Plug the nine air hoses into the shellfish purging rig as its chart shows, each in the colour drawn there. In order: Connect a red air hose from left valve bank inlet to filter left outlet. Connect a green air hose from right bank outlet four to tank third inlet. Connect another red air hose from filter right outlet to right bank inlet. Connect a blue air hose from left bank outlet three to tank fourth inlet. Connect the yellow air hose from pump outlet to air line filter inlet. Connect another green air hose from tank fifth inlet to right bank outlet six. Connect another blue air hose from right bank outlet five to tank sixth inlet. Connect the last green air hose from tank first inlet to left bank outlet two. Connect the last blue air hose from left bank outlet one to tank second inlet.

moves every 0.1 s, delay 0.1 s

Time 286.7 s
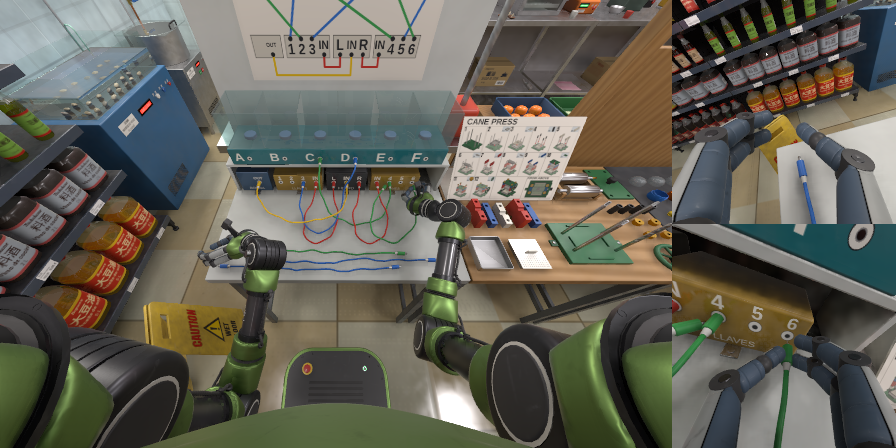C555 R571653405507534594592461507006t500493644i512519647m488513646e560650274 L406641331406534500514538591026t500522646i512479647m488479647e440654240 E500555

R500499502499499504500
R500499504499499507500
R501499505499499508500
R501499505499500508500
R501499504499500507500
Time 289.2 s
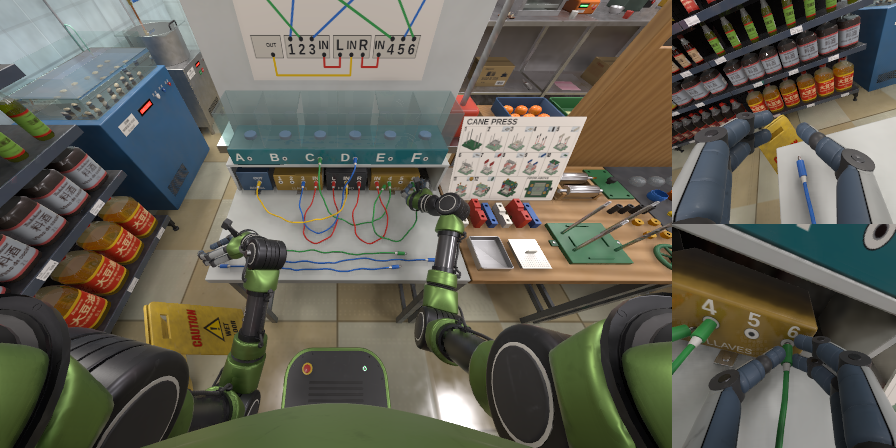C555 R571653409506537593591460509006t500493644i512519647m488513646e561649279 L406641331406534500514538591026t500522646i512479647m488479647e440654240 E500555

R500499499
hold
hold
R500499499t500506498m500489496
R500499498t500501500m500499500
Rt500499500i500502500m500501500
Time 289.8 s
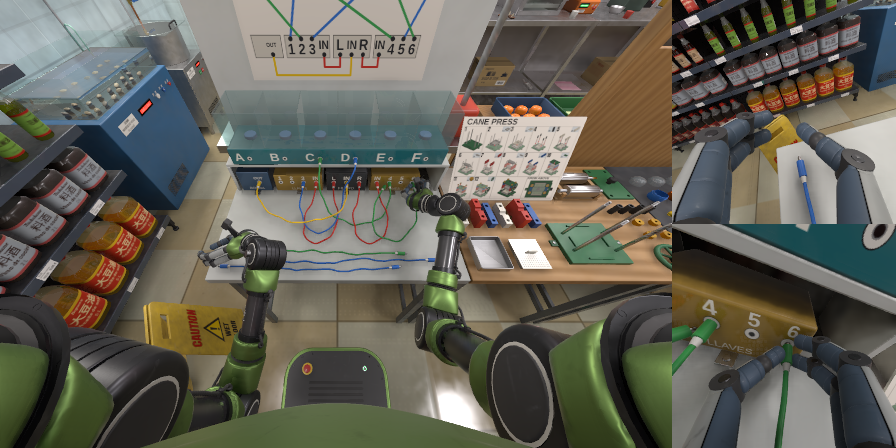C555 R571653409506537593591460509007t500492644i512519647m488514646e561649279 L406641331406534500514538591026t500522646i512479647m488479647e440654240 E500555

Rt500497500i500503500m500502500
R500500498502500500500i500501500m500501499
R501501497505499500500i500498500
R501501495509498500500i500495500
R501502493511497500500
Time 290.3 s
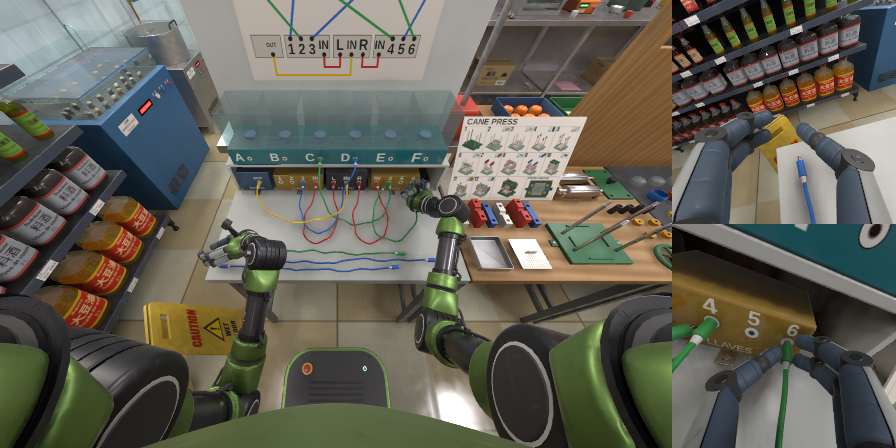C555 R571653408506534594591460509012t500489645i512520647m488516646e561649277 L406641331406534500514538591026t500522646i512479647m488479647e440654240 E500555

R502502492513496500500t500501499m500499500
R502502493513496499500
R502502494511497499500
R501501496508498499500
R501501497505499500500
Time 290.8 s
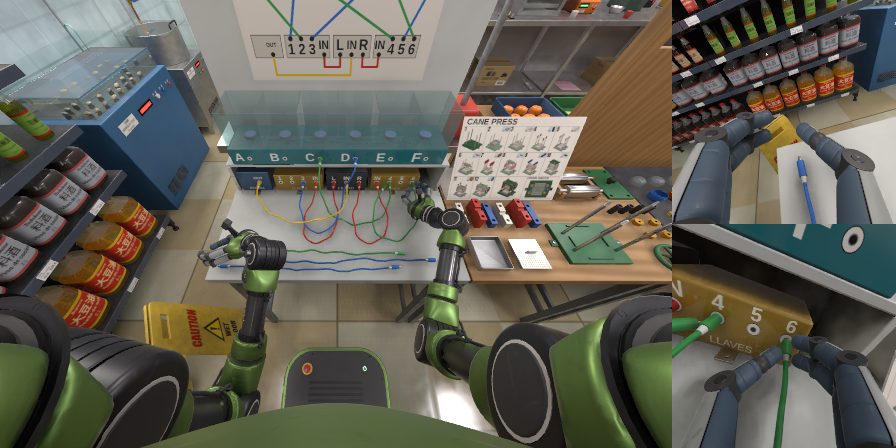C555 R572654406501517599591458506009t500490644i512516647m488515646e560651272 L406641331406534500514538591026t500522646i512479647m488479647e440654240 E500555

R500500498
hold
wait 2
R501500499
hold
R502501499
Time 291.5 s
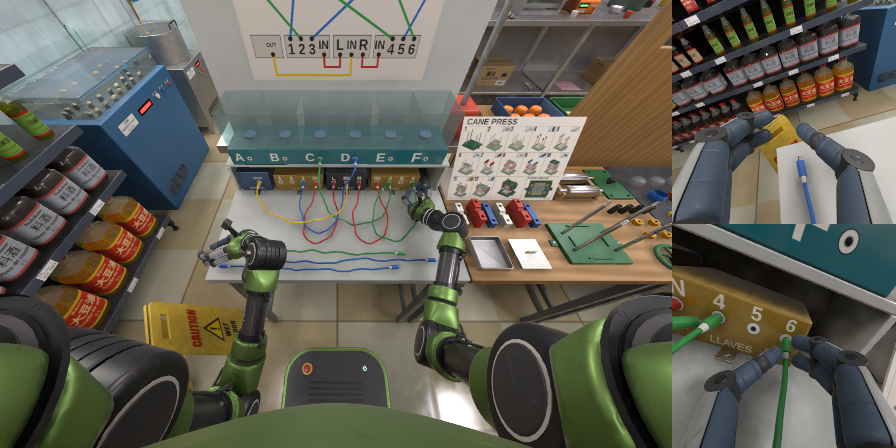C555 R572655406500514599591458506009t500490644i512516647m488515646e560651270 L406641331406534500514538591026t500522646i512479647m488479647e440654240 E500555

hold
hold
hold
Rt500498502i500503500m500491500
Rt500508499m500486496
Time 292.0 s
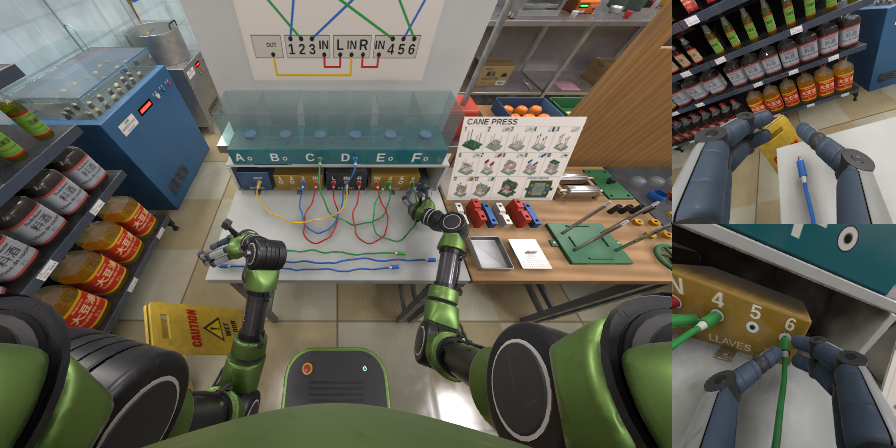C555 R572655406500514599591458506009t500489644i512516647m488515646e560651271 L406641331406534500514538591026t500522646i512479647m488479647e440654240 E500555

Rt500510499
Rm500491495
Rm500486492
Rm500480489
R500498500500500500500
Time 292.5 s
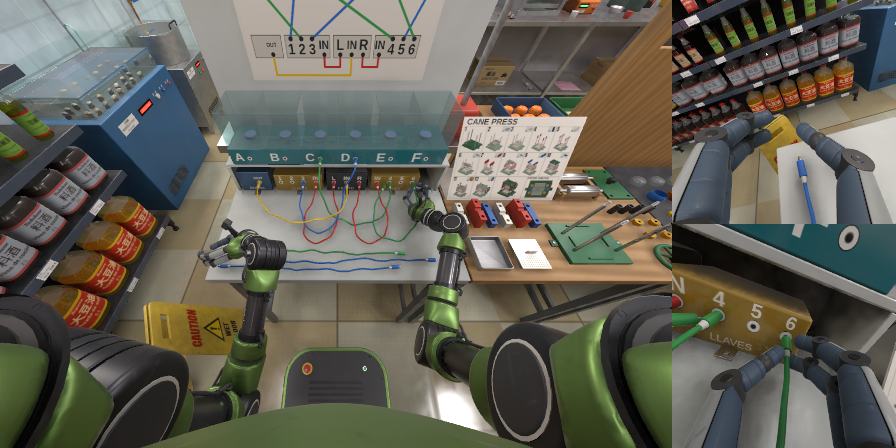C555 R572655406500514599591458506004t500492646i512519647m488508645e560651270 L406641331406534500514538591026t500522646i512479647m488479647e440654240 E500555

Rm500480488
hold
Rm500480488
hold
hold
R498497501496504500500
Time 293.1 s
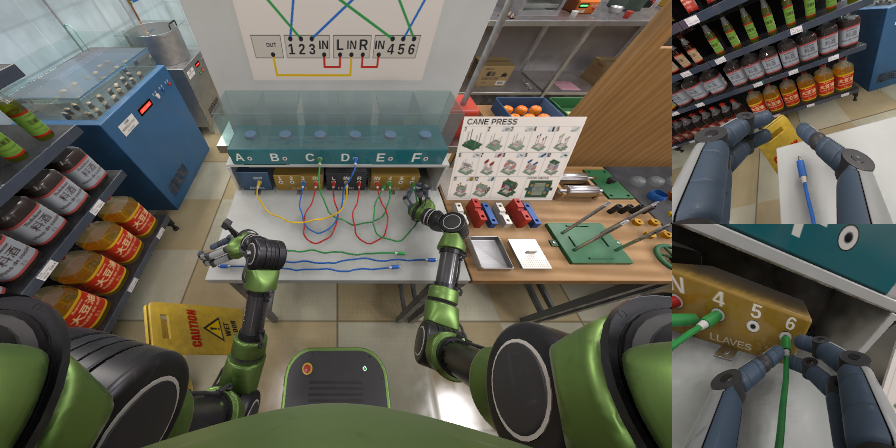C555 R572655405500515599591458506004t500492646i512519647m488507645e560651270 L406641331406534500514538591026t500522646i512479647m488479647e440654240 E500555

R497496501493508501500
R497495502493508506500
R498496504496505509500
R500498508499502504500
R500499513500501496500
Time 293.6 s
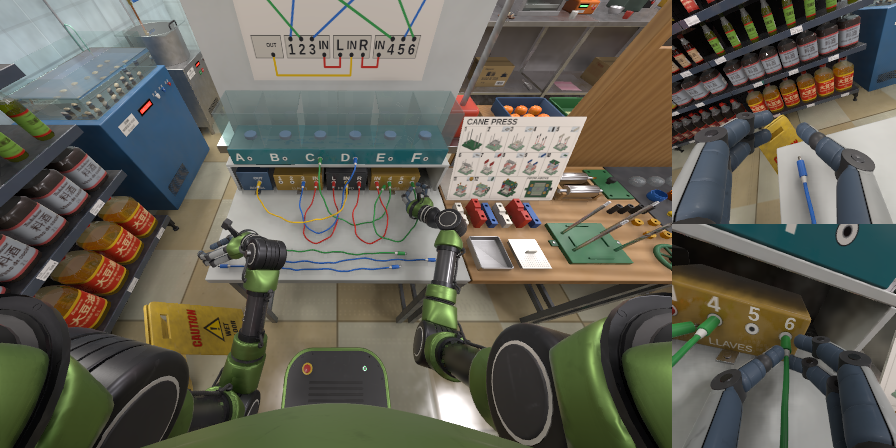C555 R572654406507522597593464502004t500492646i512519647m488507645e559651271 L406641331406534500514538591026t500522646i512479647m488479647e440654240 E500555

R501499519501500492500
R502499524m500489495
R502499521m500485493
R503497518m500484493
R501494503m500492498
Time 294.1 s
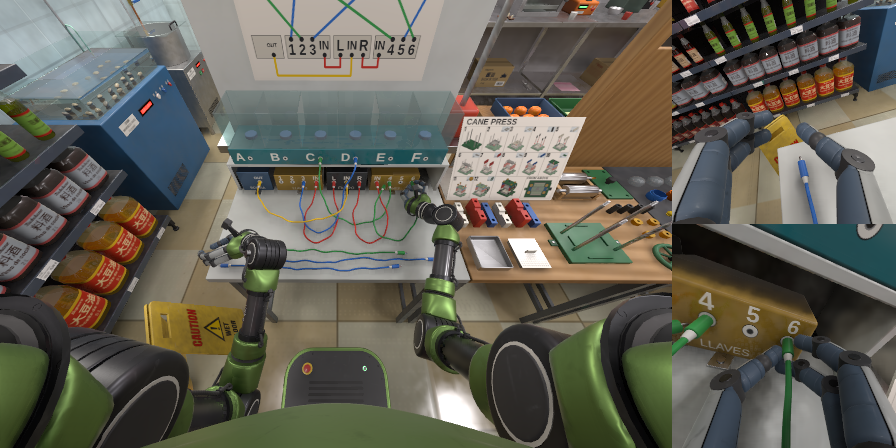C555 R572656411508522597591459502000t500491646i512519646m488495638e560650275 L406641332406534500514538591026t500522646i512479647m488479647e440654241 E500555

R499493491m500499501
R499493485m500504502
R499494483m500505502
R500495486m500508502
Rm500504501
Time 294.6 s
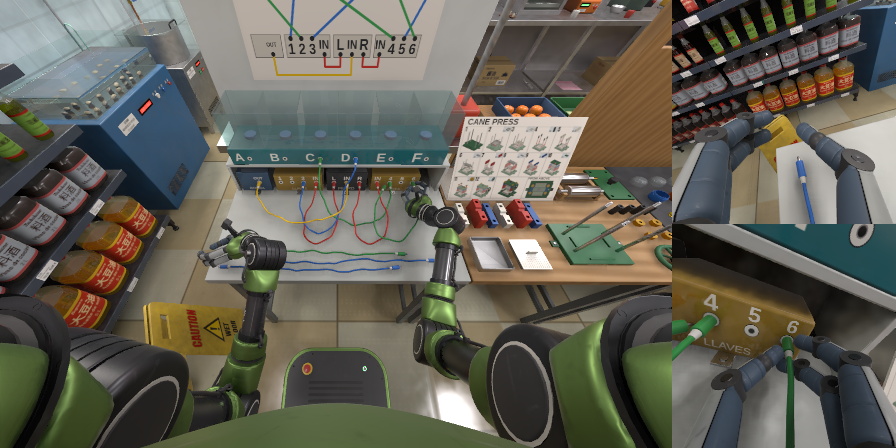C555 R571655407508521597591458502000t500492646i512519646m488498641e559651271 L406641331406534500514538591026t500522646i512479647m488479647e440654239 E500555

hold
R500498498
Rm500501500
hold
hold
